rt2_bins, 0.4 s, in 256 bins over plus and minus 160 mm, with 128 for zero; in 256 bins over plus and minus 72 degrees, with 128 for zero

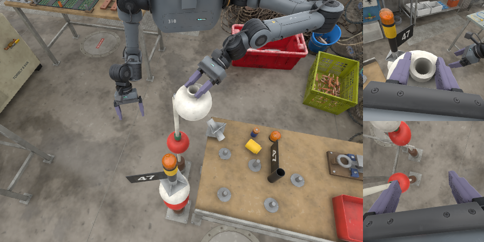R 410 -300 988, 43 4 -90, 10 -100 0, 94. L 476 -21 1220, 47 -75 -46, -85 -53 0, 47. Base. Camera 953 -97 1808, -51 3 -86, 9 100 -1

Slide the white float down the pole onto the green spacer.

0 128 128 128 128 128 128 0 72 85 152 128 128 106 153 128 128 128
